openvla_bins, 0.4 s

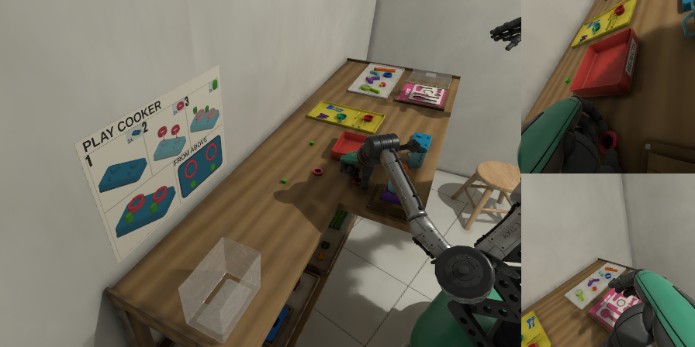R 771 -428 1150, -75 44 49, 9 -67 74, 96, tips 15 -12 123, 21 106 124, 4 106 125, -13 107 122, -28 104 102. L 283 27 1054, 0 81 59, 19 58 -79, 14, tips 17 -26 107, 17 -65 108, 6 -44 69, -10 -40 61, -21 -40 55. Base. Camera 650, 0 -80 -60

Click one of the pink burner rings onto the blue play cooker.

128 128 128 128 128 128 255 128 128 128 128 128 128 128 128 128 128 128 128 128 128 128 128 124 125 128 128 128 0 128 128 128 128 128 128 128 128 125 128 128 125 128 127 126 128 128 128
